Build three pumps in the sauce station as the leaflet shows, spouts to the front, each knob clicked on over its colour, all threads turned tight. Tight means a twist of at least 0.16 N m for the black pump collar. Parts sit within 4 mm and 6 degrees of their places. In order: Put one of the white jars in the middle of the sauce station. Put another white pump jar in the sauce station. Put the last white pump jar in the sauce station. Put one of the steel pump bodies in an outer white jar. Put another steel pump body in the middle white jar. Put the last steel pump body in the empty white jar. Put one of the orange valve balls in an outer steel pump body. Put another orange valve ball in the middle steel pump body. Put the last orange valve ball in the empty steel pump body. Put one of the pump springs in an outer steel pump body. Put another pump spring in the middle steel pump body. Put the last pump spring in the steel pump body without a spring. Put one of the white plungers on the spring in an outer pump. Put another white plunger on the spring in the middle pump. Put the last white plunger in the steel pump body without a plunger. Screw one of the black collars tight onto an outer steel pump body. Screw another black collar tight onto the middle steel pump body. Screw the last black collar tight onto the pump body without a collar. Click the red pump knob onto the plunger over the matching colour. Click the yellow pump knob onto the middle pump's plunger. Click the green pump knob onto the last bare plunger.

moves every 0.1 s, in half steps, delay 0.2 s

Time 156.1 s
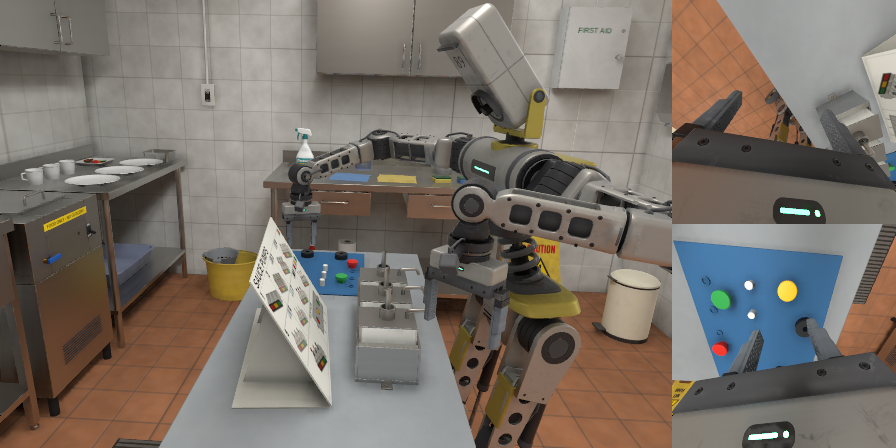C517 R474628601501600499405501468062e537552631 L552601423500600500433500574110e620553398

R466522530500464502500
R483510514500482502500
hold
hold
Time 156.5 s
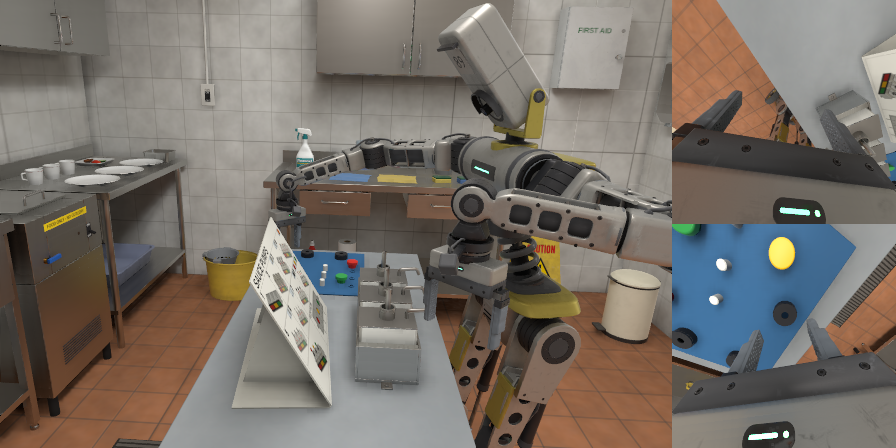C517 R464634611501600499423500436062e531558624 L552601423500600500433500574110e620553398

R500516498
R498534500
R498550500
R500556500
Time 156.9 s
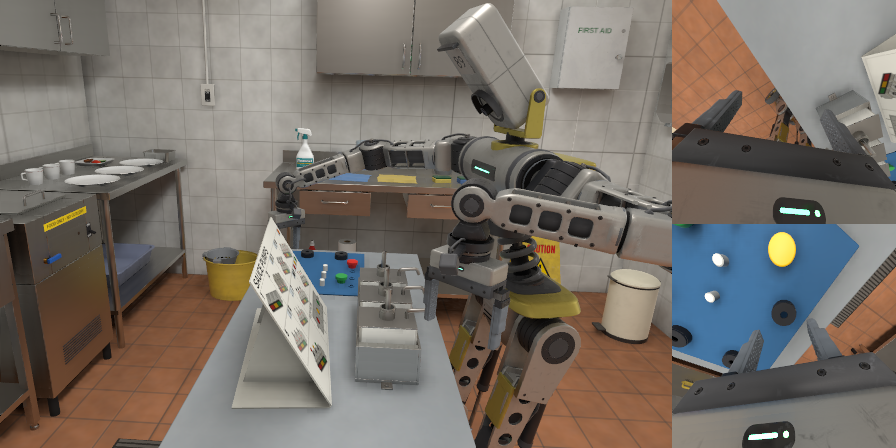C517 R463638611500600500423500436062e531560622 L552601423500600500433500574110e620553398

R502558500
R500554498
R500544498
R500530500
